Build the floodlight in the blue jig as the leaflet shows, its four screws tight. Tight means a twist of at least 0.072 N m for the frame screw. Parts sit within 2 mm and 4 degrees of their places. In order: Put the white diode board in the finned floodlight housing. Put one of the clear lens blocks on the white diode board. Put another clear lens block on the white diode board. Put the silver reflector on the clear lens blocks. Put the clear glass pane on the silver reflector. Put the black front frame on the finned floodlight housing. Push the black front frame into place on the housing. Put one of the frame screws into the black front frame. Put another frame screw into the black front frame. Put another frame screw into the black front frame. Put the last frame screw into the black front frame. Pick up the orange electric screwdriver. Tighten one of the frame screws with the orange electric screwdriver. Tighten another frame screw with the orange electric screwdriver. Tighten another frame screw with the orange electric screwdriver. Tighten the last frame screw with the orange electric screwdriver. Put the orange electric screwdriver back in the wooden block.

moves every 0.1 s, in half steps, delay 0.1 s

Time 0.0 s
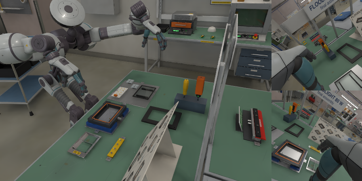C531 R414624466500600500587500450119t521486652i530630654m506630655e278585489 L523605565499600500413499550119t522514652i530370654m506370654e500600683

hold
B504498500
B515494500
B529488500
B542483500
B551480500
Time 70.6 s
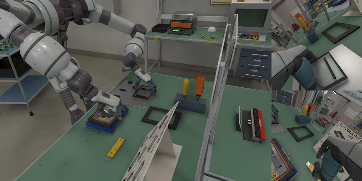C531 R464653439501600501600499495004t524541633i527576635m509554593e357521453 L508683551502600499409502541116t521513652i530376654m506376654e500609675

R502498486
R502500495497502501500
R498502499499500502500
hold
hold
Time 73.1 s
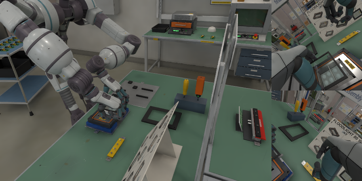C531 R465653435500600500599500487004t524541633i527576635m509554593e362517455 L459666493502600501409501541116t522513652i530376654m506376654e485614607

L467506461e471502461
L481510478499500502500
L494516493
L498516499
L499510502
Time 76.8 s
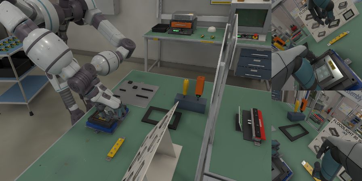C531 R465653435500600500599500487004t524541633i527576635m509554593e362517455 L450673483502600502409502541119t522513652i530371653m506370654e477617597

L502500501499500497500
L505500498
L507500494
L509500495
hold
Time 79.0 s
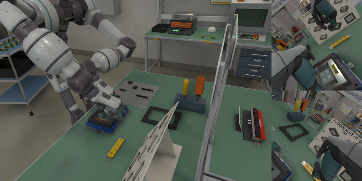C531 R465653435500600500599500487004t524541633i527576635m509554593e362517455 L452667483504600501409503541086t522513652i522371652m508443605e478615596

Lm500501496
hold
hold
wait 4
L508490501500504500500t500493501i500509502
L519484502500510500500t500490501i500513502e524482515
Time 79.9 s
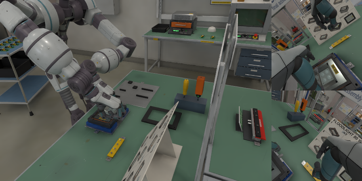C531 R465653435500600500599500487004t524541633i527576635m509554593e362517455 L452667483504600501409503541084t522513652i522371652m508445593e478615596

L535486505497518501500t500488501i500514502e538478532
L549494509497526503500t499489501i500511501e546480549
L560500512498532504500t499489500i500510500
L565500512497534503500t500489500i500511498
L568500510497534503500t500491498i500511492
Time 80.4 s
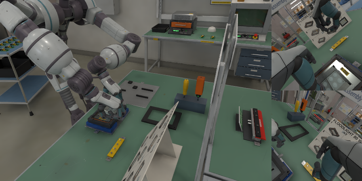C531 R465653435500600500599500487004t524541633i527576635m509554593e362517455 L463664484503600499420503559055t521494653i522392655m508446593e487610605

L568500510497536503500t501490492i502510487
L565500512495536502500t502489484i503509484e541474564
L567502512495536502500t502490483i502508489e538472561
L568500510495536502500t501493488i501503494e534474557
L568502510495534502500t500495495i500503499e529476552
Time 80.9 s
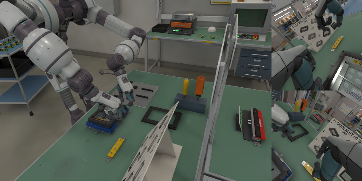C531 R465653435500600500599500487004t524541633i527576635m509554593e362517455 L480664487501600495443504582029t524477636i525409636m508446593e498604621

L568500510495534502500i500503500
L568500510495536502500
L567502512495536502500t500499500
L567502512495536502500
L568502510495536502500t500498500
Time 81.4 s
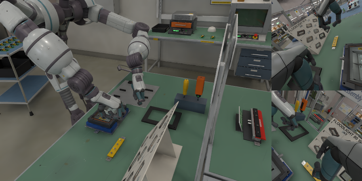C531 R465653435500600500599500487004t524541633i527576635m509554593e362517455 L497665490498600491472508596023t524473633i525413635m508446593e504597632

L568502510493534501500
L568502510494534499500
L568502510494534499500
L567498508494534499500
L566502510494534499500
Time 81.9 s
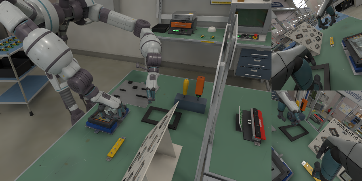C531 R465653435500600500599500487004t524541633i527576635m509554593e362517455 L515665493495599487503513599022t524471633i525413635m508446593e507592635

L563504511495536498500
L566504510495536498500
L562510508495534498500
L559520509495532498500
L547536508495526496500
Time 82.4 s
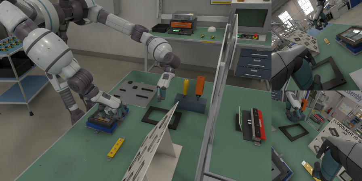C531 R465653435500600500599500487004t524541633i527576635m509554593e362517455 L532666495491598483534519592022t524471633i525413635m508446593e502599628

L535548505497518497500
L519550502499510497500
L506542501
L500524500
L500508500
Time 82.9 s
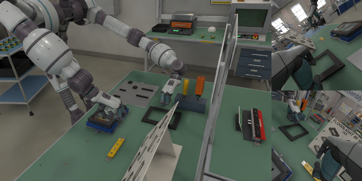C531 R465653435500600500599500487004t524541633i527576635m509554593e362517455 L538678496490598482545521587022t524471633i525413635m508446593e495603614

L500500500
hold
hold
hold
L500502500
L500506500
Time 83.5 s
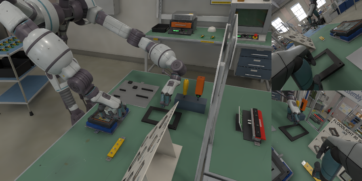C531 R465653435500600500599500487004t524541633i527576635m509554593e362517455 L538678496491598482545520587022t524471633i525413635m508446593e495603614

L500510500
L500512500e500498496
L498512499e499498497
L500510500
L498510499
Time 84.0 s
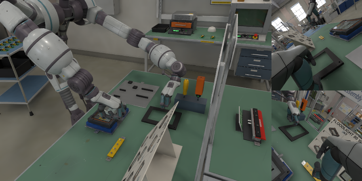C531 R465653435500600500599500487004t524541633i527576635m509554593e362517455 L538680496491598482545520587022t524471633i525413635m508446593e495603613

L500512500
L500512500
L499512502
L500510500
L500510500
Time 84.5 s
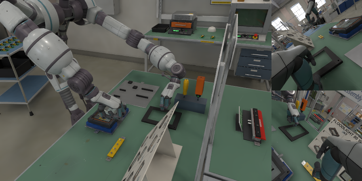C531 R465653435500600500599500487004t524541633i527576635m509554593e362517455 L538683496491598482545520587022t524471633i525413635m508446593e493605611

L500510500
L500512500
L500512500
L500512500
L500510500
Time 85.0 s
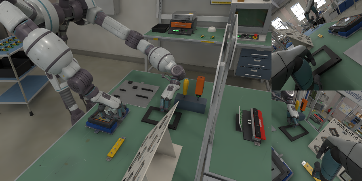C531 R465653435500600500599500487004t524541633i527576635m509554593e362517455 L538686496491598482545520587022t524471633i525413635m508446593e492606609

L500506500
L502506501
L500506500
hold
L500500500
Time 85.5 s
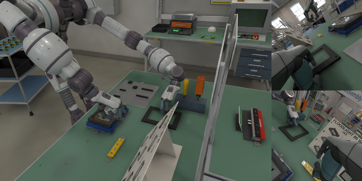C531 R465653435500600500599500487004t524541633i527576635m509554593e362517455 L538688496491598482545520587022t524471633i525413635m508446593e491606608

hold
Lt501500500
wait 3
Lt500498500i500502500
Lt500495500i501505500
Li501505500
Li501505500
Li501505500
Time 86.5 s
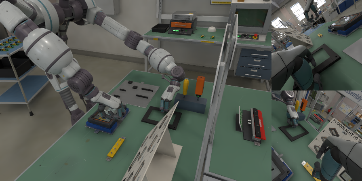C531 R465653435500600500599500487004t524541633i527576635m509554593e362517455 L538688496491598482545520587016t525467633i526417635m508446593e491606608

Lt499498500i500505500
Lt499498500i500505500
Lt500497500i499500500
Lt501498498i501504498
Lm500500498
Lt500497498i501505498m500500497
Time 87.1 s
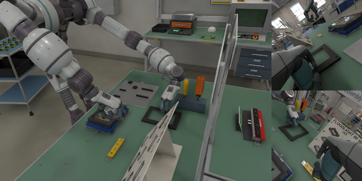C531 R465653435500600500599500487004t524541633i527576635m509554593e362517455 L538688496491598482545520587011t524465633i526422635m508446593e491606608

Lt500496499i501505498m500500497
Li501506498m500500497
Lt500495498
hold
Lt500494498i501507497m500500499
hold
Lt500493497i501508496m500500498
hold
L499500497501500498500t501491497i502510496
L499496497509500495500
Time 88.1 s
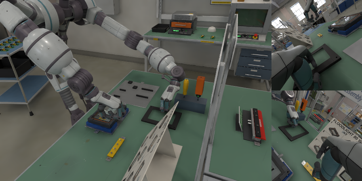C531 R465653435500600500599500487004t524541633i527576635m509554593e362517455 L538688496491598482545520587011t524465633i526422636m508445586e491606608

L497490497517500492500
L499490497514500493500t501489495i501510495m500500499
L499492497
L499490502t501488495i501511495m500500498
L500476500
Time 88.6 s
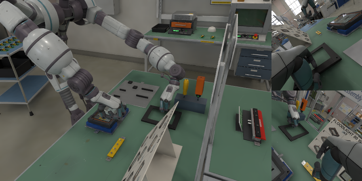C531 R465653435500600500599500487004t524541633i527576635m509554593e362517455 L538687496495599491546510588011t524465634i526423635m508445585e492603607

L500452500500498500500t501487494i502512494
L493432501500496500500
L478416499500490500500t502487494i503514492m500500499e542470567
L461412498500484500500e545466577
L444428499500478500500t502486494i503516491e539468579
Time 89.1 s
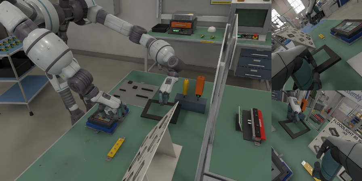C531 R465653435500600500599500487004t524541633i527576635m509554593e362517455 L535671496496600492541509591010t524464633i526422637m508445584e499599617

L431450498498470499500
L420476497498466499500
L414490497498464499500t502484493i504517490m500500499
L412498496498464499500e509496535
L412498496497462501500t502483493i503518489m500499498e500514524
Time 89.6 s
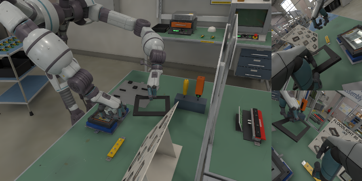C531 R465653435500600500599500487004t524541633i527576635m509554593e362517455 L516662495501600492513508599010t524464633i527422637m508445583e507590635

L410502495497462501500
L415498495496462498500t503483493i503519489
L415498495496464498500
L412500496496462498500t502481492i503520488m500500499
L413498494496462498500
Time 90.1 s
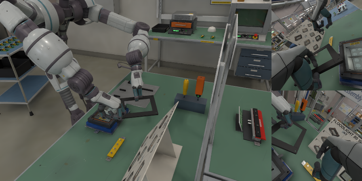C531 R465653435500600500599500487004t524541633i527576635m509554593e362517455 L492662494505599491480510597010t523464633i530423637m508444581e505597637

L416498493496462498500t505480491i503521487e470550465
L415500495497462497500e467546457
L413500494497462497500e462548448
L413500494496462498500t503479490i502522486m500500499e455548443
L415500495496462498500e451546439
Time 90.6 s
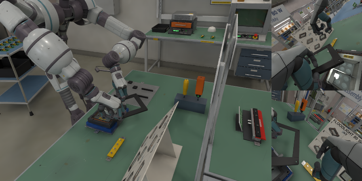C531 R465653435500600500599500487004t524541633i527576635m509554593e362517455 L470661492510599490447514584010t524464633i530423637m509444580e497611629

L415500495497462497500e444544433
L412504496497462497500e438544428
L410504495497462497500e432542426
L413508494497464497500e427540428
L423518496497468497500e429538438
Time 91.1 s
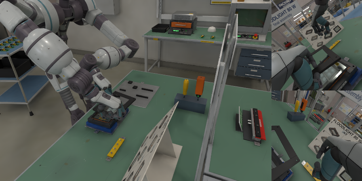C531 R465653435500600500599500487004t524541633i527576635m509554593e362517455 L447661491514598490422518561010t525465634i526423637m509444579e482623612

L436528496497472497500e436534452
L460530497499482497500
L483528499
L497526501
L499522502
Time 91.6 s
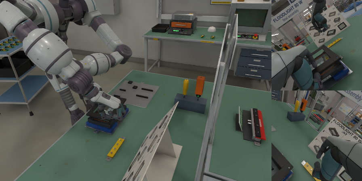C531 R465653435500600500599500487004t524541633i527576635m509554593e362517455 L436668490518598490414520546010t525465634i526423637m509444579e469631602

L500512500
hold
hold
hold
hold
L502502501497500503500
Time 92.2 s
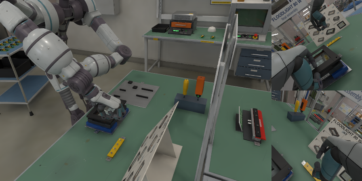C531 R465653435500600500599500487004t524541633i527576635m509554593e362517455 L435670490517598491414520547010t525465634i526423637m509444579e468632603

L504504500495500506500t501478490i505522485m500500499
L506506501494502508500
L506506501492502507500
L504510502495502506500
L502510501500502504500
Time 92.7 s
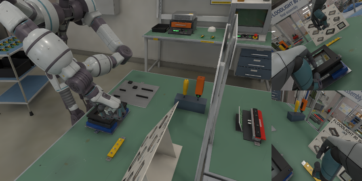C531 R465653435500600500599500487004t524541633i527576635m509554593e362517455 L436672490512598486413517546010t524465634i526423637m509444578e469634607

L501508498502502501500
L499504497503504499500e508492497
L498504499503506499500
L502502501503504499500
L499504502
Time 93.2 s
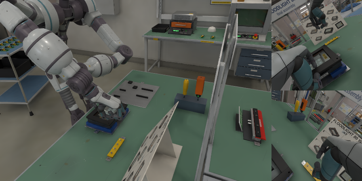C531 R465653435500600500599500487004t524541633i527576635m509554593e362517455 L436674490510599487414515549011t524465634i526423637m509444578e470633607

L500502500501500498500
L498504499
L498504499499500497500
hold
hold
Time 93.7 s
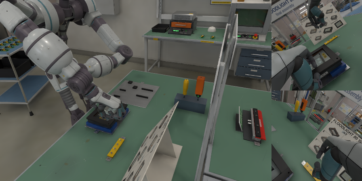C531 R465653435500600500599500487004t524541633i527576635m509554593e362517455 L436675490511599488415515550011t524465634i526423637m509444578e470633607

hold
Lt501488495i502512493
Lt501500500i500501500
Lt500501500i500499500
Lt500501500
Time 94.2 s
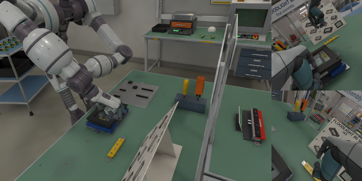C531 R465653435500600500599500487004t524541633i527576635m509554593e362517455 L436675490511599488415516550011t525465634i526423637m509444578e470633607

Lt500502500i500498500
Lt500502500i500496500m500501503
Lt499504499i499493499m500500507
Lt499503499m500500507
Lt500500499m500500508
Lm500500507
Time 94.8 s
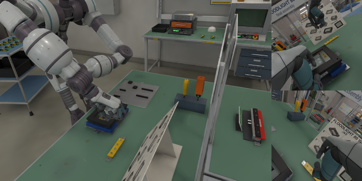C531 R465653435500600500599500487004t524541633i527576635m509554593e362517455 L436675490511599488415516550018t524469633i525416636m509445585e470633607

Li500500499m500501506
hold
L502502501
L502506501
L499508502
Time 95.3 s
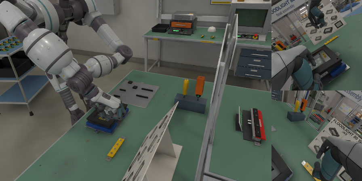C531 R465653435500600500599500487004t524541633i527576635m509554593e362517455 L436675490511599488415516550017t524468633i525415635m509446593e470633607

L495504502
L495500502
hold
hold
hold
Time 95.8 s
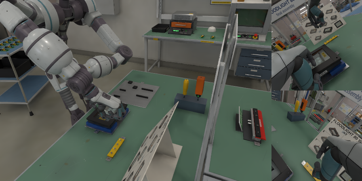C531 R465653435500600500599500487004t524541633i527576635m509554593e362517455 L436676490511599488415516550017t524468633i525415635m509446593e469634608

hold
L497500501
L495500502
L495500502
L495500502
hold
L495500502
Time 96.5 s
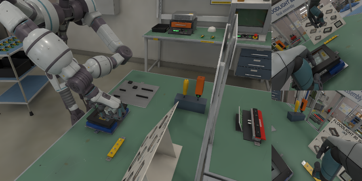C531 R465653435500600500599500487004t524541633i527576635m509554593e362517455 L435676491511599488415516550017t524468633i525415635m509446593e469634608

Li500501500
L495500502
L495500502
L495500502i500501500
L495502502
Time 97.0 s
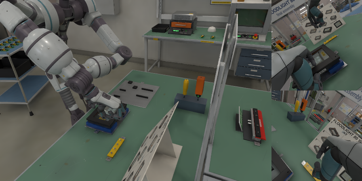C531 R465653435500600500599500487004t524541633i527576635m509554593e362517455 L434676491511599488415516550017t524468633i525414635m509446593e469635608

L500500500
Li501503499
Li501504499
L500500500
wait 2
Lt500502500i500501499
